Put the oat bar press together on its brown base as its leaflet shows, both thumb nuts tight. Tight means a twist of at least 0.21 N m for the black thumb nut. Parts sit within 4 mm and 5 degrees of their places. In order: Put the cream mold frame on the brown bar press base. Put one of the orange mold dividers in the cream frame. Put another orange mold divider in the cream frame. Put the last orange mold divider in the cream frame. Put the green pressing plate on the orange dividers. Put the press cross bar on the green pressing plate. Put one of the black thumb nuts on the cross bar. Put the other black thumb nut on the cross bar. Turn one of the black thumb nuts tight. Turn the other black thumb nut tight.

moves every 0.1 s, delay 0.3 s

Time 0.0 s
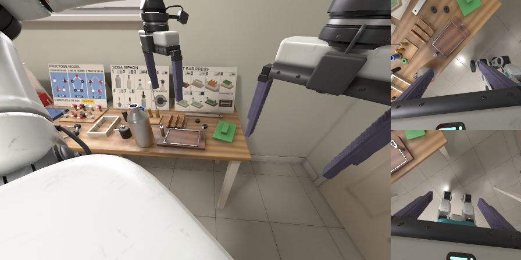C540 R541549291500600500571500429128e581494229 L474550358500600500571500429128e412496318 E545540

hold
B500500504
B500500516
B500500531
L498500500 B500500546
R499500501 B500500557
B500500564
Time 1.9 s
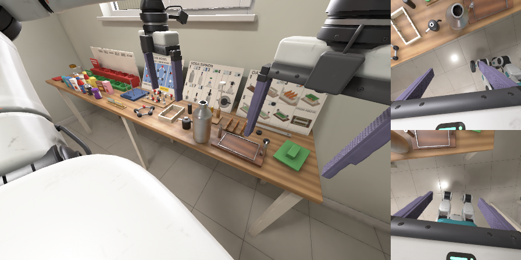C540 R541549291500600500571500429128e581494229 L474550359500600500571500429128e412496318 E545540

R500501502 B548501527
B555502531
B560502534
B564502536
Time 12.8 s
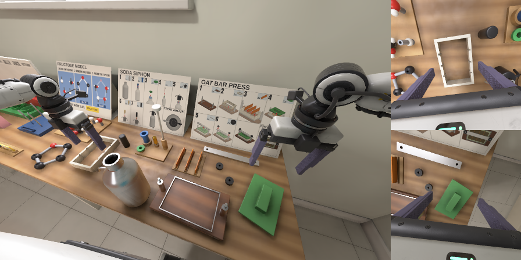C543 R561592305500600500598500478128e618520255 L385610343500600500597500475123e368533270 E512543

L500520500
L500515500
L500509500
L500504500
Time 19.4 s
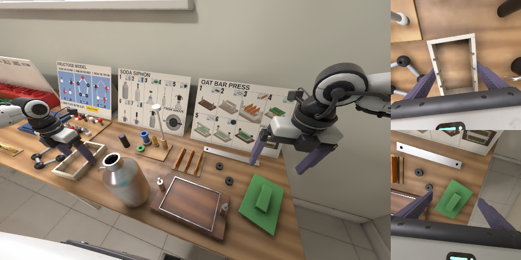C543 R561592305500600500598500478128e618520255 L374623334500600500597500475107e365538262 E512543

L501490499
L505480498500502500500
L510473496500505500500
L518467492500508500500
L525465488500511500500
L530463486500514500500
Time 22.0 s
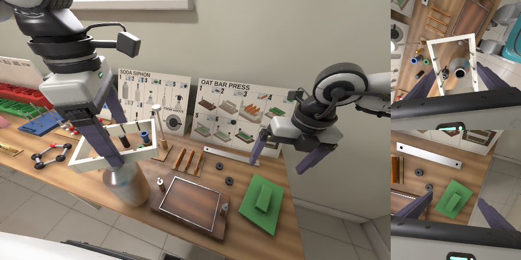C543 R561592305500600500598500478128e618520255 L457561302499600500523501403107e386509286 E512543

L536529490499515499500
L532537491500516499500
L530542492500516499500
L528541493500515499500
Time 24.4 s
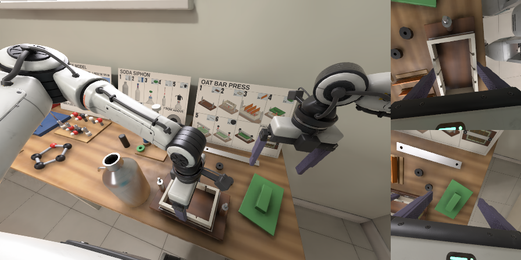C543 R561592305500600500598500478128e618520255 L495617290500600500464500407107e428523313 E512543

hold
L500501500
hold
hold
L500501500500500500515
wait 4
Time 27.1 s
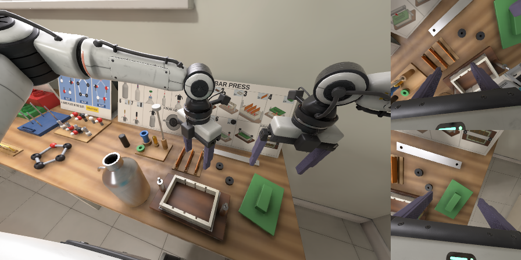C543 R561592305500600500598500478128e618520255 L501597318500600499570500428083e428513310 E512543

L502519508501484500500
L501509504501493499500
L500503501501498499500
hold
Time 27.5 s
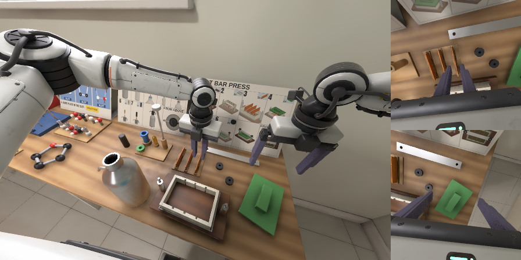C543 R561592305500600500598500478128e618520255 L503608327499600499594500466024e433518312 E512543

hold
L500503500
L500507501
L500512501
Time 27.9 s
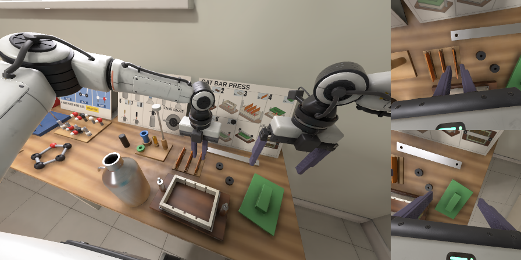C543 R561592305500600500598500478128e618520255 L503610327500600500595500470024e433519312 E512543

L500515501500501500500
L500516500
L500515500
L500512500
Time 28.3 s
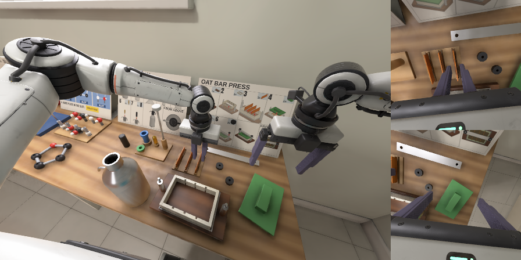C543 R561592305500600500598500478128e618520255 L503614328500600500595500469024e433521313 E512543

L500508500
hold
hold
L500500500500500500476
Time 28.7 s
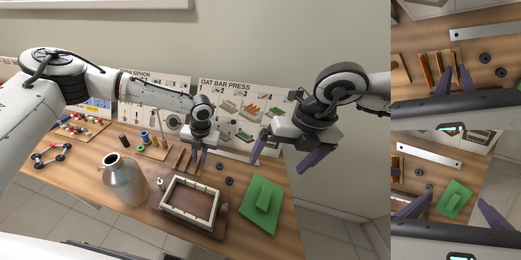C543 R561592305500600500598500478128e618520255 L503620328500600500595500469024e434525314 E512543

hold
L500501500
hold
hold
hold
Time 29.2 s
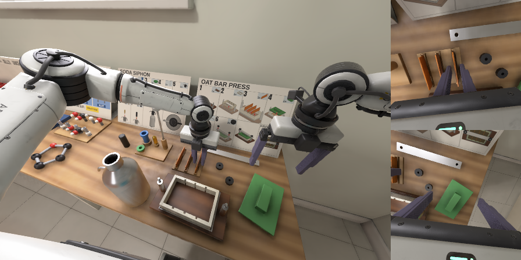C543 R561592305500600500598500478128e618520255 L503620328500600500595500469015e434525314 E512543

hold
L500496500
L500489500e498490498
L500477498
L500467495
L500459490
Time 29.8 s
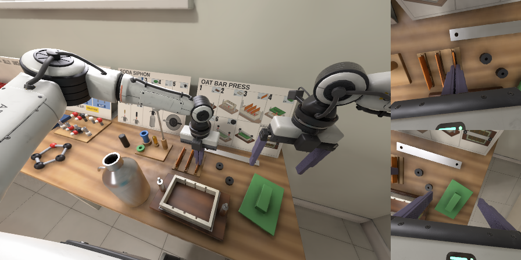C543 R561592305500600500598500478128e618520255 L503620328500600500595500469002e434525314 E512543

L500455485500501500500
L501459477499502501500e496475492
L501468469e498477492
L501481460500501500500e499483493
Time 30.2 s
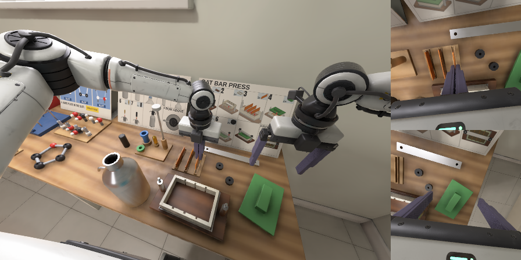C543 R561592305500600500598500478128e618520255 L503606325500600500595500469002e432517312 E512543

L501492453500501500500e500488495
L502501451499501500500e506491497
L502509453499501500500e510494498
L501519461499501500500e513501501
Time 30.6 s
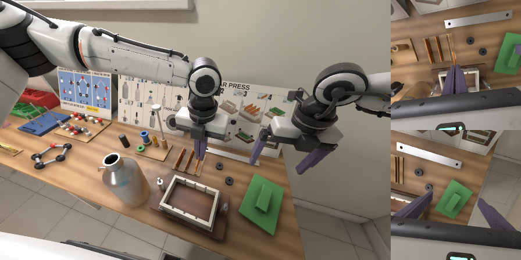C543 R561592305500600500598500478128e618520255 L503592312500600501594500467002e430508308 E512543

L501527470499501500500e514507504
L501526481499501500500e512509505
L500519490e508507504
L500510496
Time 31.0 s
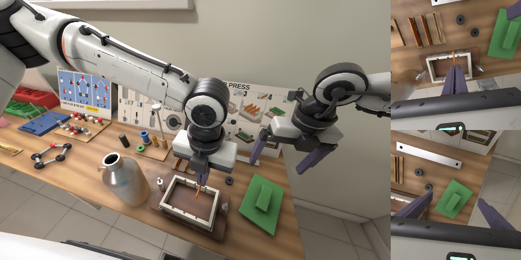C543 R561592305500600500598500478128e618520255 L504596292500600501594501465002e434505307 E512543

hold
hold
hold
L500504500503501499500
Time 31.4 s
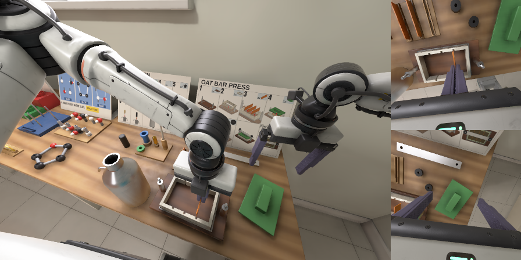C543 R561592305500600500598500478128e618520255 L504605286500600500594500465002e438508309 E512543

L500507500505501498500
L500508500505500498500
L500507500504500498500
L500506500
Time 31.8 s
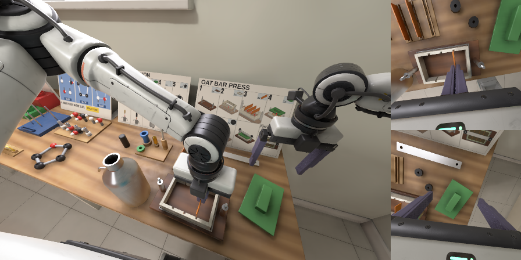C543 R561592305500600500598500478128e618520255 L504606286501600503593500464002e439508309 E512543

L500505500
L500504499
L500504499
L499504499497500501500
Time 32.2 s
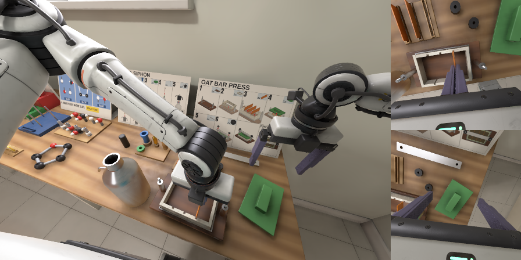C543 R561592305500600500598500478128e618520255 L504609286503600507593500464002e440508309 E512543

L500505500495500502500
L500507501495500502500
L500510501497500502500
L500511501498500501500
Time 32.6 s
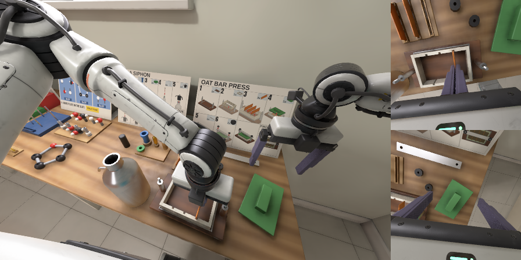C543 R561592305500600500598500478128e618520255 L504611286502600504593500464002e440509309 E512543

L501511500
L500509500
L500507500
L500504500
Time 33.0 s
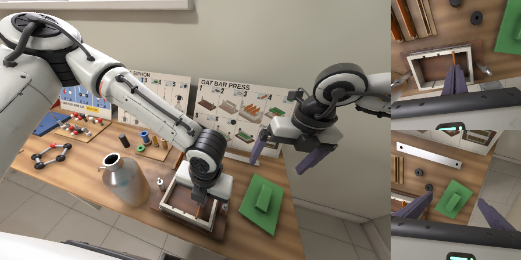C543 R561592305500600500598500478128e618520255 L504615286500600500593500464002e441513311 E512543

hold
hold
L500500500500500500522
hold
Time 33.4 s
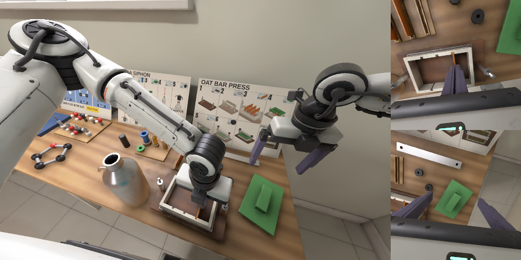C543 R561592305500600500598500478128e618520255 L504618286500600500593500464002e442515311 E512543

hold
hold
hold
hold
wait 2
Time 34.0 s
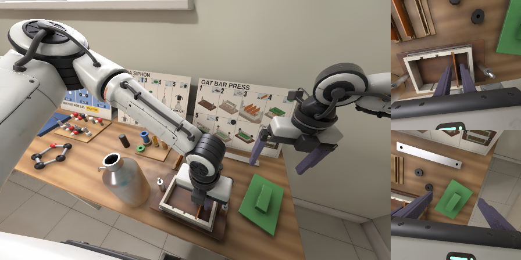C543 R561592305500600500598500478128e618520255 L504618286500600500593500464024e442515311 E512543

L500495500e500494498
L500488500
L499477502
L498468506500499500500
L497462513
L495462521500499500500
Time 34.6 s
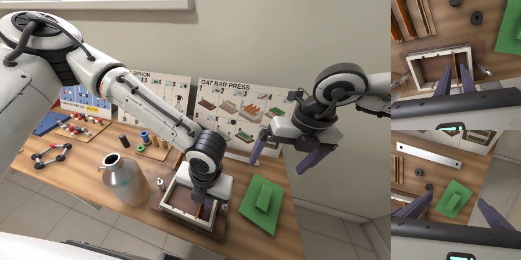C543 R561592305500600500598500478128e618520255 L504614286500600500593500464024e442513311 E512543

L492472531
L490484541500499500500e480499497
L488493548e483504499
L487499551500499501500e486509501
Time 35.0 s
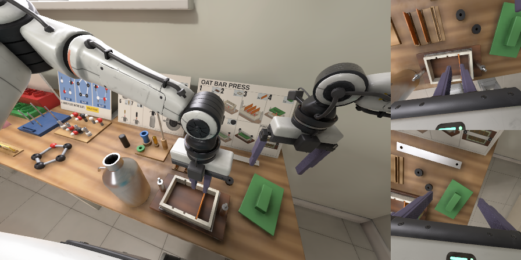C543 R561592305500600500598500478128e618520255 L502598294500600500594500465024e433507308 E512543

L487507550500498501500e491512503
L489514545e495513504
L491524536501499500500
L494532526
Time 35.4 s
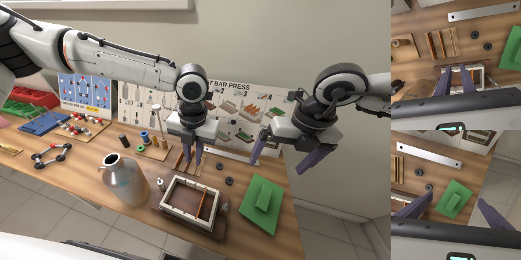C543 R561592305500600500598500478128e618520255 L497595315500600499594500467024e425509308 E512543

L496529517501499500500
L498520510
L499510504
hold
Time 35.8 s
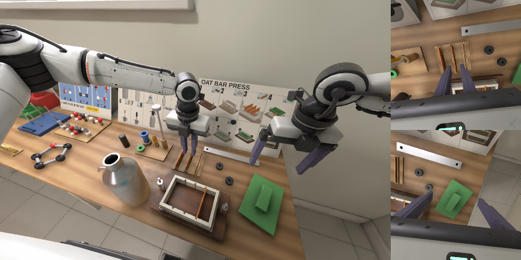C543 R561592305500600500598500478128e618520255 L493606329500600499595500468024e424516310 E512543

hold
L500500500
hold
L500503500
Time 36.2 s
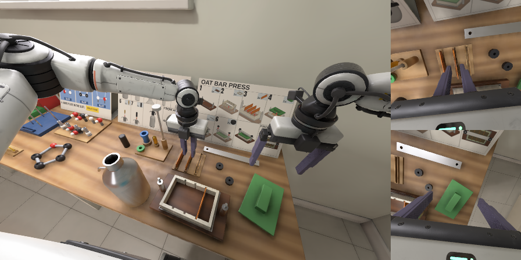C543 R561592305500600500598500478128e618520255 L493610331500600500595500469024e424519311 E512543

L500507500
L501512500
L501515500
L500516500e504506502
L500515500e503503501
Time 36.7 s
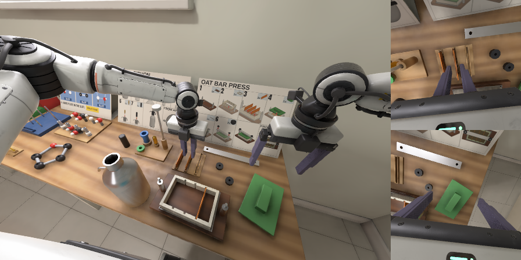C543 R561592305500600500598500478128e618520255 L493612331500600500595500469024e424520311 E512543

L500511500e502504501
L500508500
hold
hold
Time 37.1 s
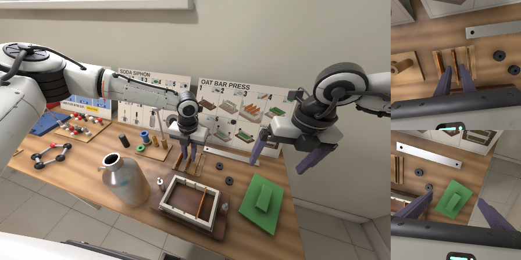C543 R561592305500600500598500478128e618520255 L493619331500600500595500469024e426523312 E512543

L500500499500500500476
hold
hold
hold
